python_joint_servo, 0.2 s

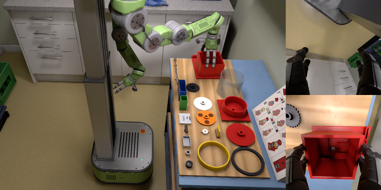R joints -38 34 34 23 36 -111 -20, 529 156 956, 0 -2 -100, -7 100 -2, 126, tips 20 -77 144, 18 73 146, -18 72 146, -18 -78 144. L joints -3 -31 20 39 147 66 -152, -2 259 590, -44 24 -87, -80 -55 25, 126, tips 18 74 147, 18 -74 147, -18 -74 147, -18 74 147. Torso joints 825. Base. Camera 160 -1186 1939, -1 71 -70, 100 3 1
right.servo_j([-0.671, 0.595, 0.586, 0.404, 0.621, -1.943, -0.341])
right.gripper.move(0.126)
right.move_thumb(0.020, -0.077, 0.144)
right.move_index(0.018, 0.073, 0.146)
right.move_middle(-0.018, 0.072, 0.146)
right.move_ring(-0.018, -0.078, 0.144)
left.servo_j([-0.051, -0.548, 0.348, 0.685, 2.562, 1.146, -2.656])
left.gripper.move(0.126)
left.move_thumb(0.018, 0.074, 0.147)
left.move_index(0.018, -0.074, 0.147)
left.move_middle(-0.018, -0.074, 0.147)
left.move_ring(-0.018, 0.074, 0.147)
torso.move(0.825)
base.move(0.000, 0.000, 0.000)

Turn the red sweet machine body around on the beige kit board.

right.servo_j([-0.657, 0.610, 0.572, 0.427, 0.641, -1.961, -0.546])
right.gripper.move(0.120)
right.move_thumb(0.019, -0.033, 0.151)
right.move_index(0.018, 0.005, 0.145)
right.move_middle(-0.018, 0.003, 0.144)
right.move_ring(-0.018, -0.008, 0.146)
left.servo_j([-0.051, -0.542, 0.343, 0.680, 2.563, 1.141, -2.653])
base.move(0.000, 0.000, -0.001)
